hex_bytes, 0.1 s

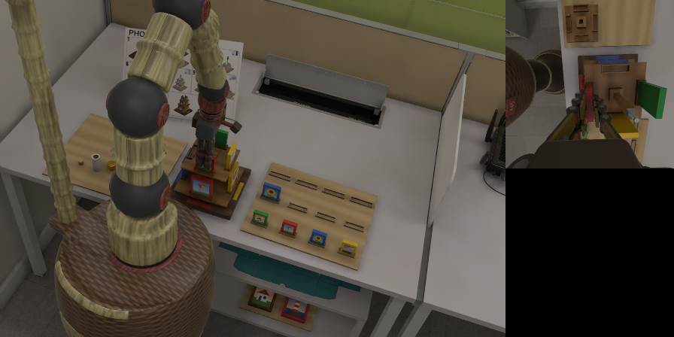R -24 1263 1204, -5 100 -2, 29 4 96, 11. Base. Camera 1454, 7 73 68, 100 -9 0

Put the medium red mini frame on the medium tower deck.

800800800800800800D53800800800
